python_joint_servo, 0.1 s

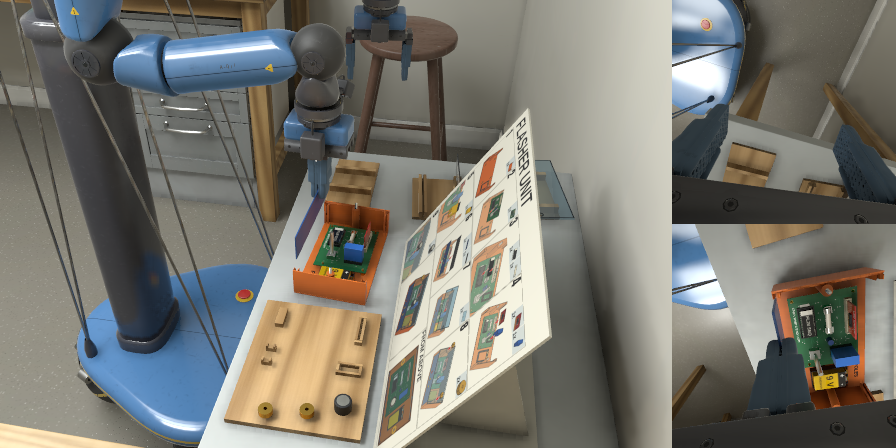R joints -1 -10 111 0 -100 95, 369 -214 105, 0 0 -100, 100 -8 0, 1. L joints -12 -2 108 0 -106 -71, 412 147 137, 0 0 -100, 99 13 0, 94. Torso joints 807. Base. Camera 542 -1037 695, -14 77 -62, 98 18 0
right.servo_j([-0.009, -0.183, 1.934, -0.003, -1.752, 1.658])
right.gripper.move(0.001)
left.servo_j([-0.205, -0.033, 1.885, -0.002, -1.858, -1.236])
left.gripper.move(0.094)
torso.move(0.807)
base.move(0.000, 0.000, 0.000)

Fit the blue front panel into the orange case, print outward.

right.servo_j([-0.009, -0.186, 1.908, -0.004, -1.724, 1.658])
right.gripper.move(0.000)
